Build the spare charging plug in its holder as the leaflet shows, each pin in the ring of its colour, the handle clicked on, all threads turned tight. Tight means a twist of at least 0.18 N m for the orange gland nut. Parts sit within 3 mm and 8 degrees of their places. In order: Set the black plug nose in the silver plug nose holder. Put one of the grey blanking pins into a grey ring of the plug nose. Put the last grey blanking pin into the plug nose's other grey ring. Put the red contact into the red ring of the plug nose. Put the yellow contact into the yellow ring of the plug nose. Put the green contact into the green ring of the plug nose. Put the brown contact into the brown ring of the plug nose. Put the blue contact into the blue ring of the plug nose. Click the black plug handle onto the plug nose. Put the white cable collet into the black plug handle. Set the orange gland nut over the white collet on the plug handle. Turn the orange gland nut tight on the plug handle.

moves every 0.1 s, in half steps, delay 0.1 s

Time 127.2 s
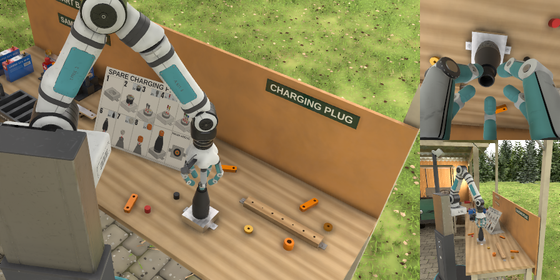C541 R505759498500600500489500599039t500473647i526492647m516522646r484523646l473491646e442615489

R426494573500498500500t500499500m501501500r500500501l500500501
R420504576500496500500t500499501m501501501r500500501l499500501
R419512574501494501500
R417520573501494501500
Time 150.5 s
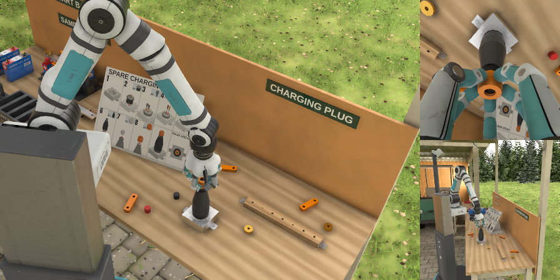C541 R508761495503598520431488571028t500479646i521494646m513518646r486519646l479493646e448617483

Rm500501500r500501500
Rt500500499i500500499m500500499l500501499
Rt500499499i501499499m501501499r500501499l499500499
Rt500494500i505498500m503504500r497504500l495499500
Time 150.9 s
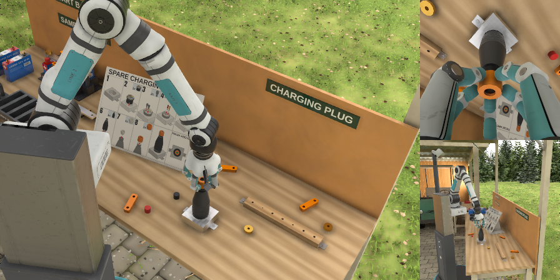C541 R508761495503598520431488571032t500477646i522494646m514520647r485521647l477493646e448617483

Rt500491500i508497500m505506500r495507500l492497500
Ri506497501r496505501l494498501
Rt500497500m502502500r499501500
R499500501492500500500
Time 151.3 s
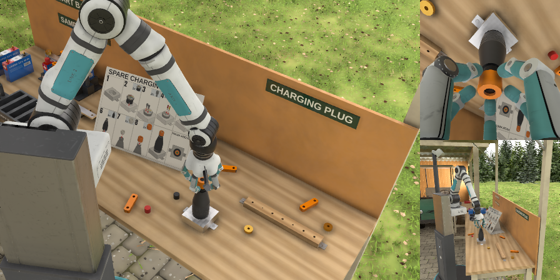C541 R508762495503598520431488571047t500469646i529491646m518525646r481527647l471491646e448617483

R500498503480500503500
R500498506475500503500
R500498506475500503500t500499500i499500500m500501500
R499500504482488502500t500502500i498501500m499498500r501498500l502501500
